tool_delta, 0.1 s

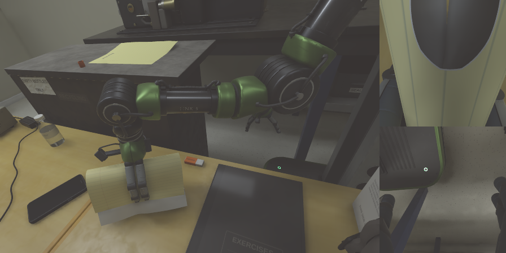R 286 631 745, 13 99 3, -90 10 43, 126, tips 0 -75 146, 12 74 147, -12 74 147. L -172 397 269, 3 85 -52, -24 51 83, 0, tips 0 9 145, 12 -9 146, -12 -8 146. Camera 1219, -8 60 79, 99 13 0

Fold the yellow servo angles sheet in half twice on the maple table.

R500500500 L501498503510508521501t500500500i500501500m500500500
